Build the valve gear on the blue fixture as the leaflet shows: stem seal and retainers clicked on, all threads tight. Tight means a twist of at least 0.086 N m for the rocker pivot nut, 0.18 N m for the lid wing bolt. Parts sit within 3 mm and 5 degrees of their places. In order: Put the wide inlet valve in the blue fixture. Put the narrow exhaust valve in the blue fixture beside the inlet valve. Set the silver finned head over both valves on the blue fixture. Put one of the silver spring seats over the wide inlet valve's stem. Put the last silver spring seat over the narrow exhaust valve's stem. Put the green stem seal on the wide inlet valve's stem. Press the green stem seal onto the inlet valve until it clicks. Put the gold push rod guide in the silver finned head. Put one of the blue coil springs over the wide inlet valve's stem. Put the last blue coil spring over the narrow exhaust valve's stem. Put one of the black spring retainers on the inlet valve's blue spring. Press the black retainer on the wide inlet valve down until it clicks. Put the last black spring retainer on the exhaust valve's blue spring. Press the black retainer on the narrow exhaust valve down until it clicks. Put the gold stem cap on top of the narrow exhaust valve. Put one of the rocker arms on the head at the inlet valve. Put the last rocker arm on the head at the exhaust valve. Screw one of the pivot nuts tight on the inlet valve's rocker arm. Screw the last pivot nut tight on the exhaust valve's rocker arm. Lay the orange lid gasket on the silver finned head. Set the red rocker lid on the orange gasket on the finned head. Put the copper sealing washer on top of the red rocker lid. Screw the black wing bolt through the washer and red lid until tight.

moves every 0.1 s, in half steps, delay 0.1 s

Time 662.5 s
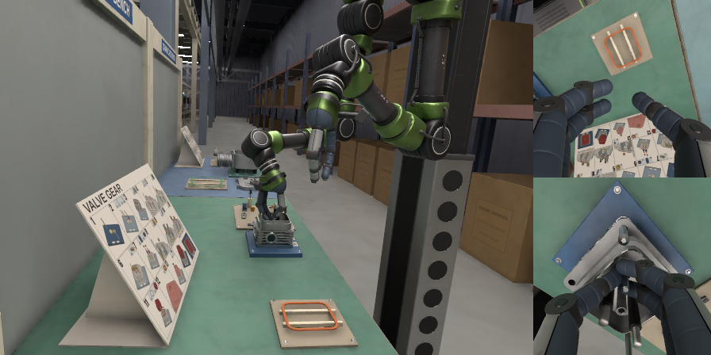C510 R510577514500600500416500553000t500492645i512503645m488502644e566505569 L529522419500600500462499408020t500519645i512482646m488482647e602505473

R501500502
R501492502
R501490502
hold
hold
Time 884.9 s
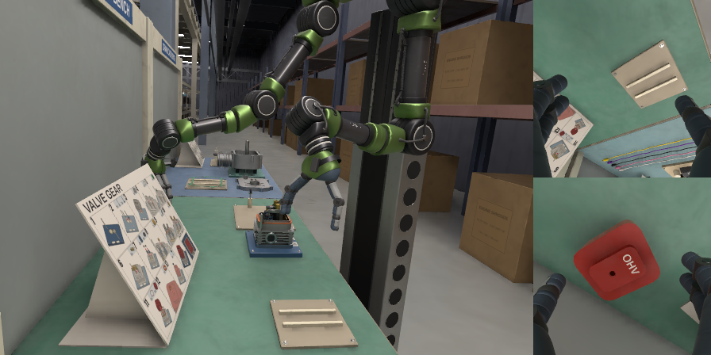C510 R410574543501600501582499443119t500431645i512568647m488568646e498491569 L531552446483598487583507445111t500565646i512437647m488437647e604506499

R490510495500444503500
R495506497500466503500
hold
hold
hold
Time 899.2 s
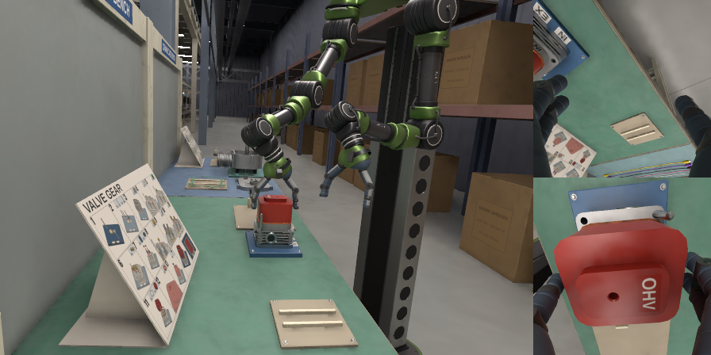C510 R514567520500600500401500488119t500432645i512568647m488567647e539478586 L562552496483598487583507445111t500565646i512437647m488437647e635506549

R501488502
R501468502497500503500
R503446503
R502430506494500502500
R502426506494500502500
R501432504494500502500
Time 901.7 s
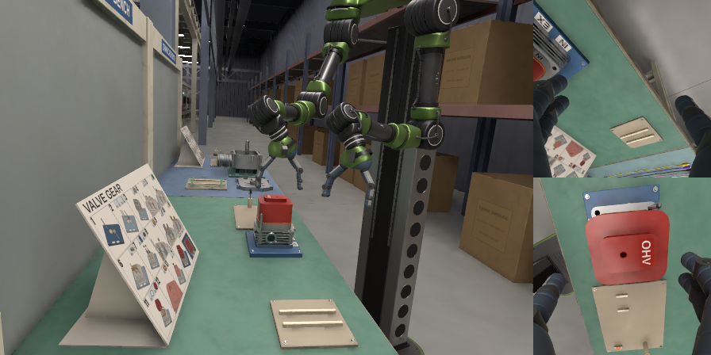C510 R517551525498600496401497488118t500432645i512567647m488567647e548487600 L565553500483598487583507445111t500565646i512437647m488437647e639506554

hold
hold
hold
hold
hold
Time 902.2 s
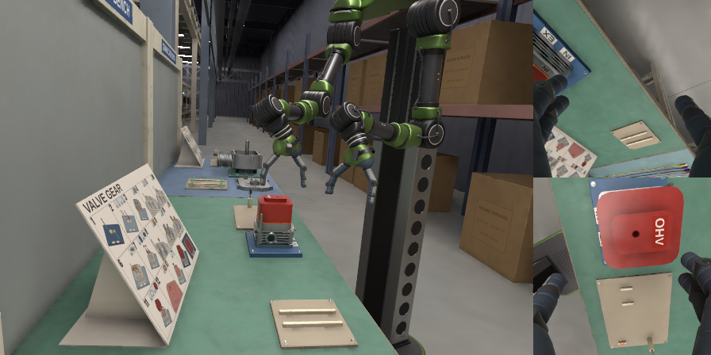C510 R519551529498600495401497488118t500432645i512567647m488567647e550486602 L567552504483598487583507445111t500565646i512437647m488437647e640506557

hold
hold
hold
hold
hold
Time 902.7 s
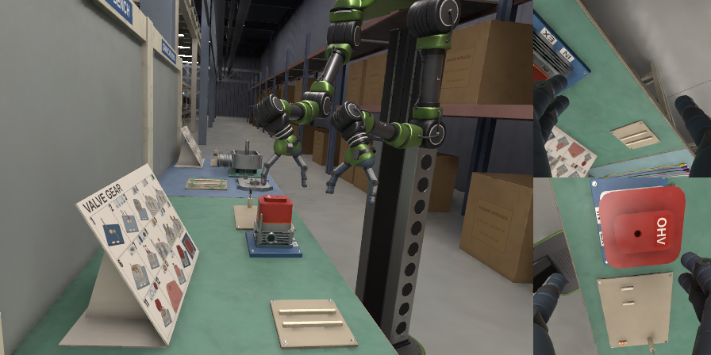C510 R520550530497600495401497488118t500432645i512567647m488567647e550487603 L568552505483598487583507445111t500565646i512437647m488437647e641506557

hold
hold
R503494513490496506500t500506500i500495500m500495500
R503494524481492511500t500513500i500488500m500488500
R500496540470484518500t500512500i500488500m500489500
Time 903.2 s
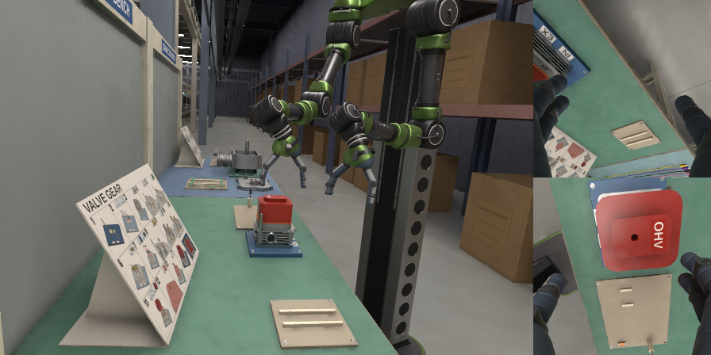C510 R519551529497600495401496487115t500433645i512565647m488566647e550487603 L568552504483598487583507445111t500565646i512437647m488437647e641506557

R499502554469478522500t500512500i500488500m500489500
R500510569471470525500t500512500i500488500m500489500
R500516582475466530500t500512500i500488500m500488500
R500520591481462530500t500512500i500488500m500488500
R498522595485460532500t500512500i500488500m500488500
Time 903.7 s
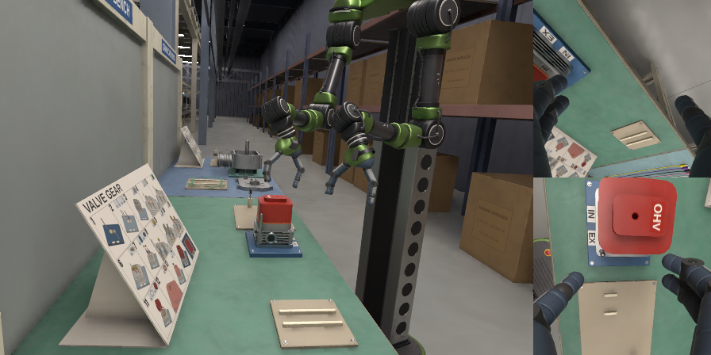C510 R519551539485595473406478474077t500453645i512546647m488547647e560499621 L568552504483598487583507445111t500565646i512437647m488437647e641506557

R498524595494460529500t500512500i500488500m500488500
R499528596502460527500t500512500i500488500m500488500
R496528596510460526500t500512500i500488500m500488500
R496530596514460525500t500511500i500488500m500488500
R498528595517460522500t500505499i500496499m500495499
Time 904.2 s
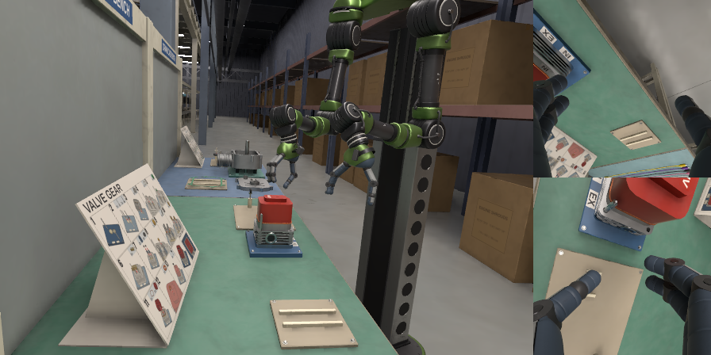C510 R518557558476590463423459451041t500471646i512529647m488530647e571505638 L568552504483598487583507445111t500565646i512437647m488437647e641506557

R498530595520462520500t500502500i500497500m500497500
R498530595523462517500t500505499i500496499m500496499
R497530593524462516500t500513496i500490497m500490497
R497532593526460514500t500502500i500498500m500498500
R497532593527460513500t500496501
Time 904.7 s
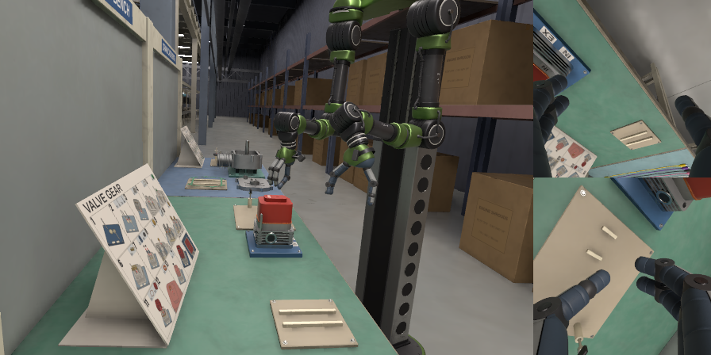C510 R516563578473591467447458426021t500481644i512519645m488520646e579506649 L568552504483598487583507445111t500565646i512437647m488437647e640506557

R497532590528460510500i500504502
R498532592528462508500i500502501
R495532592528460505500
R497534590530460501500
R496532586533462489500
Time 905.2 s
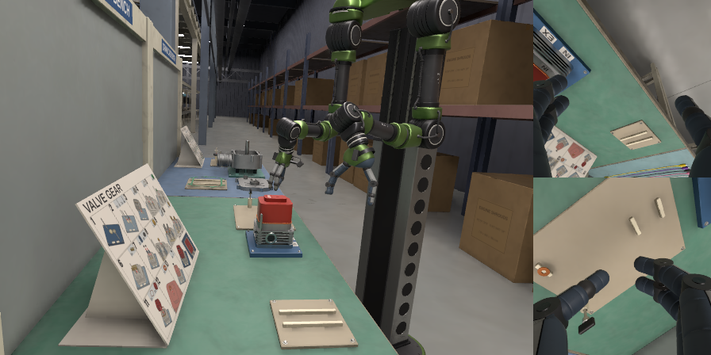C510 R515570597475594477474470408026t500478645i512521647m488521646e585506655 L568552504483598487583507445111t500565646i512437647m488437647e640506557

R495530579534464478500
R492530573533466471500
R494530569529466469500
R496530565521468476500
R498528558515472484500
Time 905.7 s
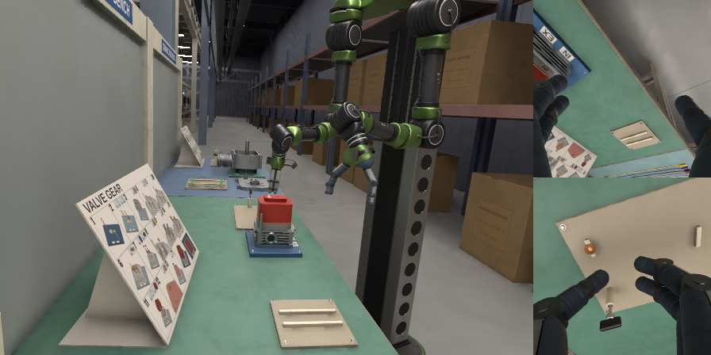C510 R514577613492600494497494400026t500478645i512521647m488521646e584506653 L568552504483598487583507445111t500565646i512437647m488437647e640506557

R501526547509478492500
R502524536505484496500
R501516520
hold
hold
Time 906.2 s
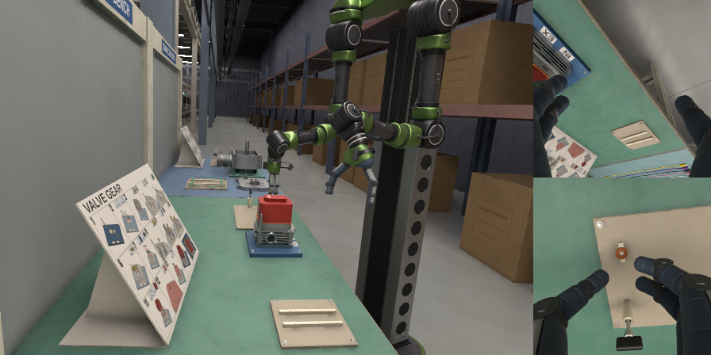C510 R514582623501600500513500401026t500478645i512521647m488521646e584506653 L568552504483598487583507445111t500565646i512437647m488437647e641506557

hold
hold
hold
hold
R503518500498498501500
R503538497
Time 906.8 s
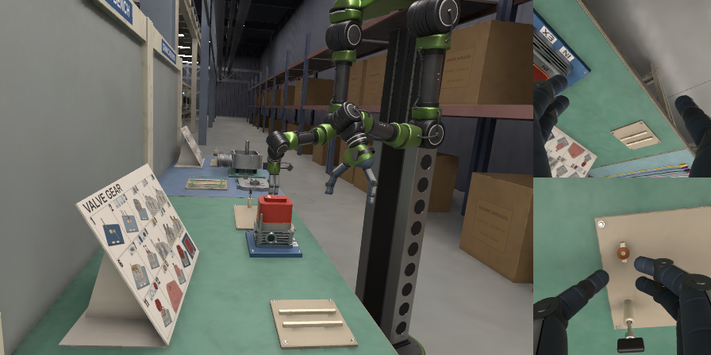C510 R513582623501600500513500401026t500478645i512521647m488521646e584506654 L568552504483598487583507445111t500565646i512437647m488437647e640506557

R503552497
R502552499
R501542502
R501532502
R503518503
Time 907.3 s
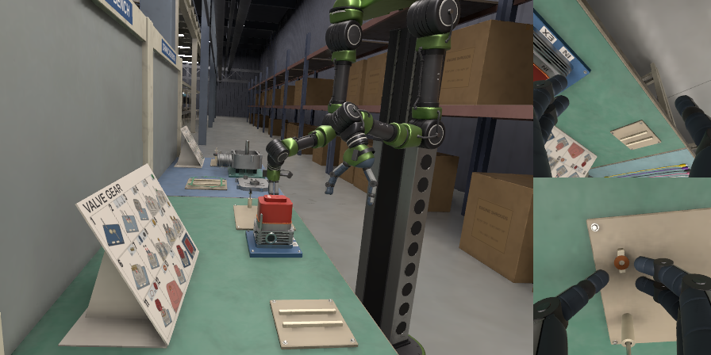C510 R513591622500600500514500401026t500478645i512521647m488521646e582506652 L567552504483598487583507445111t500565646i512437647m488437647e640506557

hold
hold
hold
Rt500503500i500496500m500496500
Rt500504500i500495500
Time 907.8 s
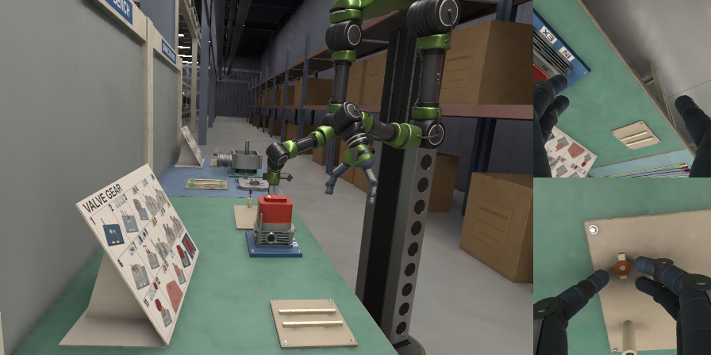C510 R514594623500600500514500401026t500478645i512521647m488521646e582506652 L568552504483598487583507445111t500565646i512437647m488437647e640506557

Ri500495500m500495500
Rt500504500i500495500m500495500
Rt500504500i500495500m500496500
Rt500504500i500495500m500495500
Rt500504500i500495500m500495500
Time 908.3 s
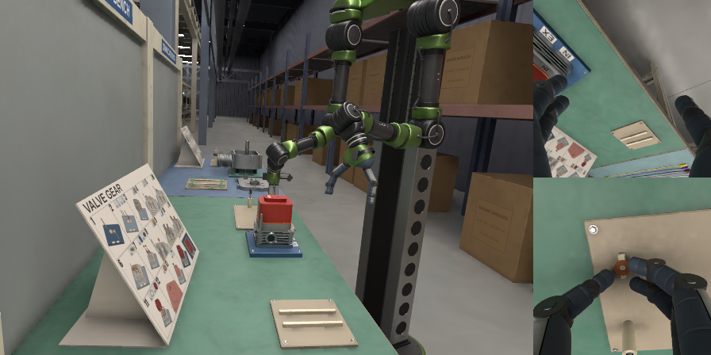C510 R514594623500600500514500401013t500484645i512513647m488514646e582506652 L568552504483598487583507445111t500565646i512437647m488437647e640506557

Rt500504500i500495500m500495500
Rt500504500i500495500m500495500
Rt500504501i500494500m500495500
Rt500504501m500495500
Rt500501500i500499499m500499500
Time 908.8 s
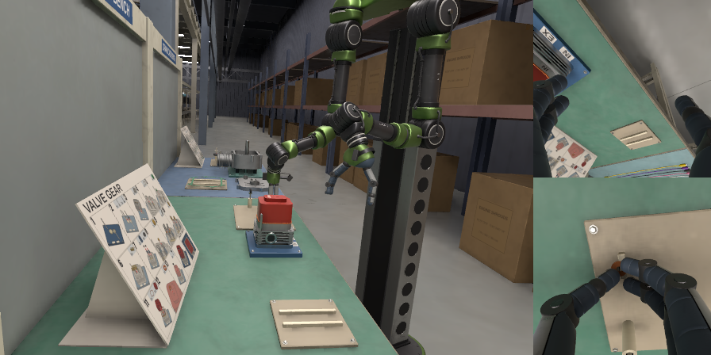C510 R514594623500600500514500401001t500489646i512507647m488507647e582506652 L568552504483598487583507445111t500565646i512437647m488437647e640506557

Rt500503498i500497498m500499499
hold
hold
hold
hold
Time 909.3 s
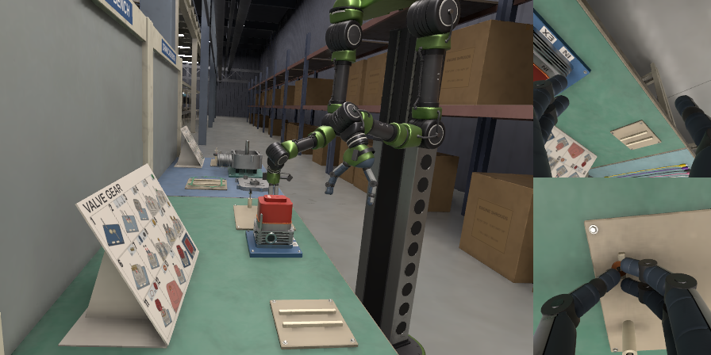C510 R514594623500600500514500401000t500489645i512507647m488505646e582506652 L568552504483598487583507445111t500565646i512437647m488437647e640506557

R502492499
R502482499
R502466499
R501456502
R501462502
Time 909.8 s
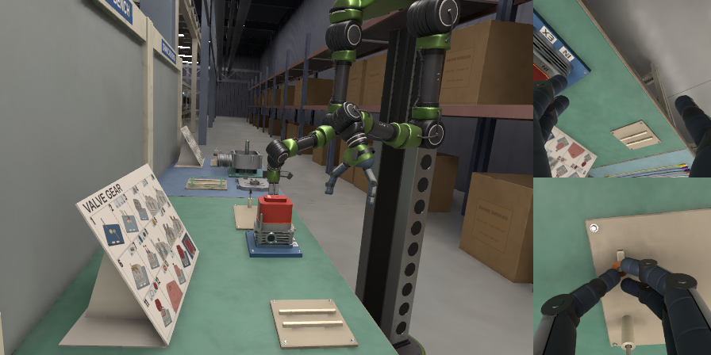C510 R513590622500600500514500401000t500490645i512507647m488505646e582506652 L568552504483598487583507445111t500565646i512437647m488437647e640506557

hold
hold
hold
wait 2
R503478482500488500500
R503456460500474500500
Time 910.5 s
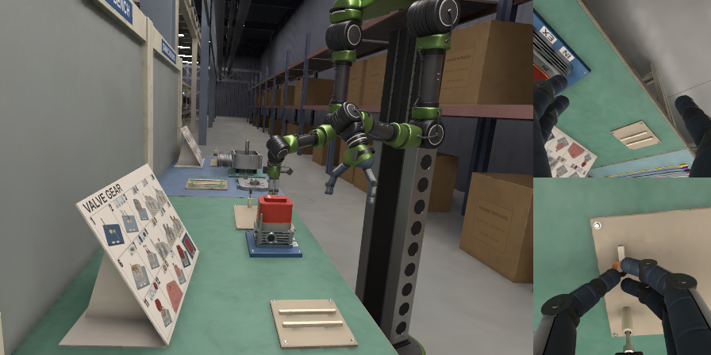C510 R513587622500600500514500401000t500490645i512507647m488505646e583506653 L568552504483598487583507445111t500565646i512437647m488437647e640506557

R504436422500448500500
R505430390498426501500
R505430363498408501500
R505434347500398500500
R505438342500394500500
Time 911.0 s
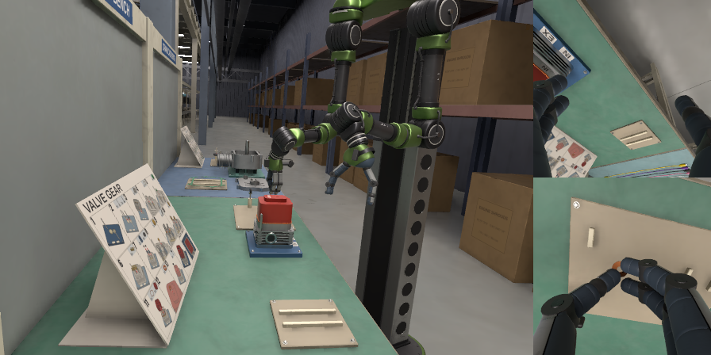C510 R514576606500600500549500413000t500490645i512507647m488505646e582506652 L568552504483598487583507445111t500565646i512437647m488437647e640506557

R505442339500392500500
R507444337497392500500
R507448337497390500500i500499500
R505450336497390500500
R505452336497388500500m500499500
